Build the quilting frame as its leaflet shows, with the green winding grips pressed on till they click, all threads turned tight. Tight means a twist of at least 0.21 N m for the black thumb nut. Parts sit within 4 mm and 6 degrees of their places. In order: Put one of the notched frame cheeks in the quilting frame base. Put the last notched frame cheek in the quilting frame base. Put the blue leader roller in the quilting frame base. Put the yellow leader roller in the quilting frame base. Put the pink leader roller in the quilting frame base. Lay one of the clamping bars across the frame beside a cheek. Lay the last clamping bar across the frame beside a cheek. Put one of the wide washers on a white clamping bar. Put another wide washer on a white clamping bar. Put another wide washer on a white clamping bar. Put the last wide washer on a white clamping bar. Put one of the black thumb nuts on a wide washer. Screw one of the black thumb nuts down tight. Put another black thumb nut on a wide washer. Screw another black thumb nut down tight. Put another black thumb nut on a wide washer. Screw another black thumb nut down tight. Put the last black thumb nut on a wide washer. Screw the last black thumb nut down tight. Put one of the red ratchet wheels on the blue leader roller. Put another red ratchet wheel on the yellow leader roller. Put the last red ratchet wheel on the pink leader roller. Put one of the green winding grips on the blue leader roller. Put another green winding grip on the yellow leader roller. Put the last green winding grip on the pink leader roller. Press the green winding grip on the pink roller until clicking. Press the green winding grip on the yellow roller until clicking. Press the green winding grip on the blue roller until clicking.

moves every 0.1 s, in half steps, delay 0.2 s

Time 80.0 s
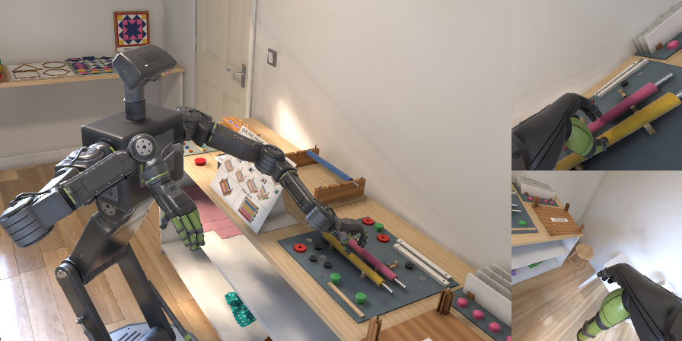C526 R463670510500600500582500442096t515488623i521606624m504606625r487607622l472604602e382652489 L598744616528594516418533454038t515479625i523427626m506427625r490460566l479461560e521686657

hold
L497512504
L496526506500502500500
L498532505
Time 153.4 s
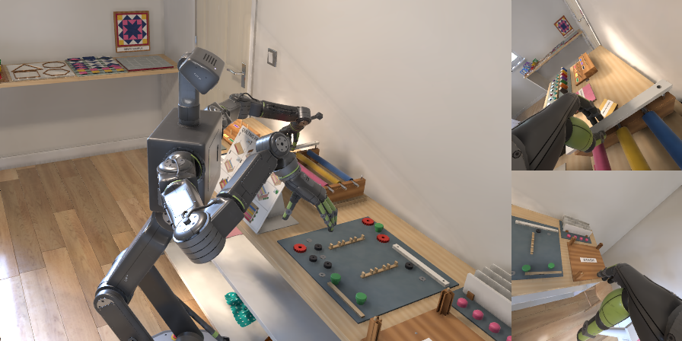C526 R542669533500600500598500479096t515488623i521606624m504606625r487607622l472604602e477652481 L552729792505600507550503413016t515468624i524437625m506437625r490457556l478458551e491667741

hold
L498496498500502500500
L498498496
L498498496500504500500
L500498496
L500498496500504500500
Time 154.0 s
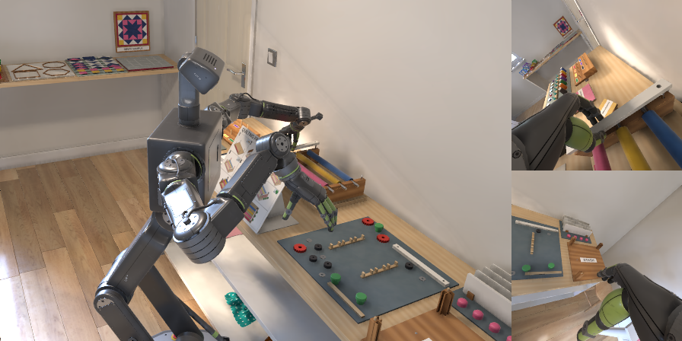C526 R542669533500600500598500479096t515488623i521606624m504606625r487607622l472604602e477652481 L553730791505600507548503413016t515468624i524437625m506437625r490457556l478458551e491667741

L500498496500504500500
hold
hold
L498496496500502500500
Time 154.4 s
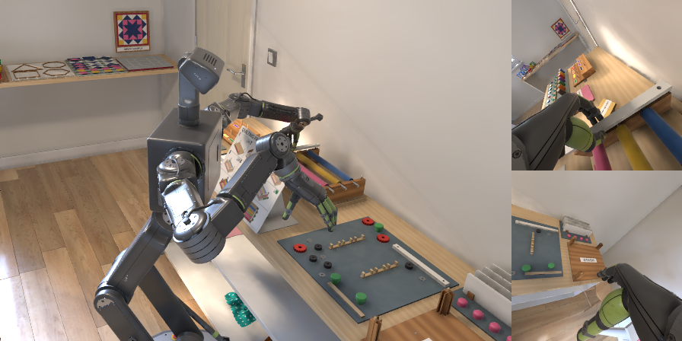C526 R542669533500600500598500479096t515488623i521606624m504606625r487607622l472604602e477652481 L553730791505600506546503411016t515468624i524437625m506437625r490457556l478458551e490667741

hold
L500498496500504498500
Li499506498
L500496496500502500500
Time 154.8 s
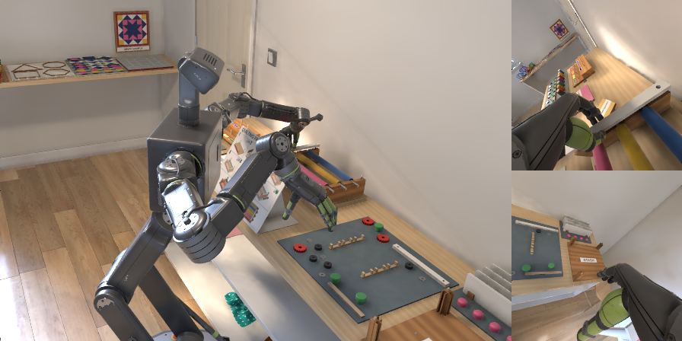C526 R542669533500600500598500479096t515488623i521606624m504606625r487607622l472604602e477652481 L553730791505600506545503411016t515467624i524436626m506437625r490457556l478458551e490667741

L500498496
L500498496
hold
hold
hold
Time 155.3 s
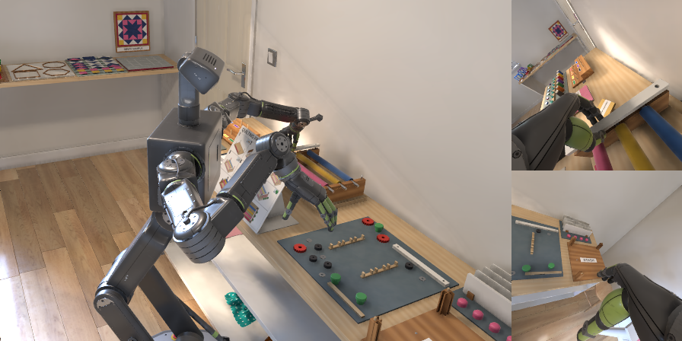C526 R542669533500600500598500479096t515488623i521606624m504606625r487607622l472604602e477652481 L553730791505600506544503410016t515467624i524436625m506437625r490457556l478458551e490667741

L498502498500498500500
L498504498
L498506498500498498500
L498506498
L498508498
L498508498e508498500
